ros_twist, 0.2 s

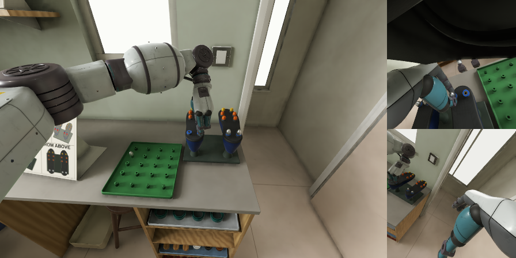R 469 -433 469, 0 0 -100, 100 0 0, 119, tips 21 -14 152, 30 130 154, 6 130 155. L 709 3 174, -1 -1 -100, 96 27 -1, 3, tips 21 -41 153, 24 -72 155, 9 -56 78. Base. Head 3 36. Camera 243 5 514, 81 4 -59, 5 -100 0

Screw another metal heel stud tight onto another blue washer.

right_twist: {linear: {x: 0.000, y: 0.000, z: 0.000}, angular: {x: 0.00, y: 0.00, z: 0.00}}
right_gripper: {position: 0.119}
right_thumb: {thumb_x: 0.000, thumb_y: 0.000, thumb_z: 0.000}
right_index: {index_x: 0.000, index_y: 0.000, index_z: 0.000}
right_middle: {middle_x: 0.000, middle_y: 0.000, middle_z: 0.000}
left_twist: {linear: {x: 0.000, y: 0.000, z: 0.000}, angular: {x: 0.00, y: 0.00, z: 0.00}}
left_gripper: {position: 0.000}
left_thumb: {thumb_x: -0.021, thumb_y: 0.102, thumb_z: 0.031}
left_index: {index_x: -0.014, index_y: -0.097, index_z: 0.037}
left_middle: {middle_x: 0.000, middle_y: 0.000, middle_z: 0.000}
cmd_vel: {linear: {x: 0.000, y: 0.000}, angular: {z: 0.00}}
head: {pan: 0.00, tilt: 0.00}
